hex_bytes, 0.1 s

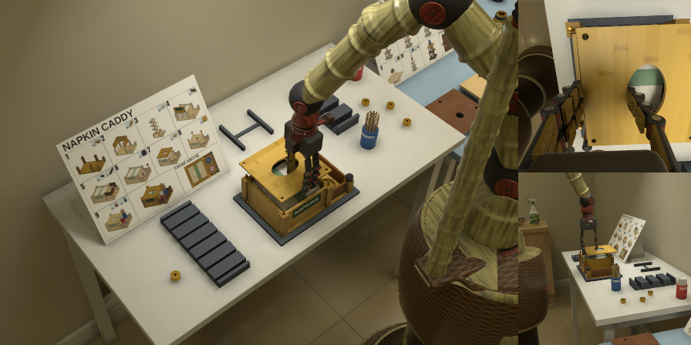R 110 1309 1140, -1 100 0, -64 -1 77, 59. Base. Camera 1447, 0 75 66, 100 0 0

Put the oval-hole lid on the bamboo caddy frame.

8297A58058008008009ED800800800
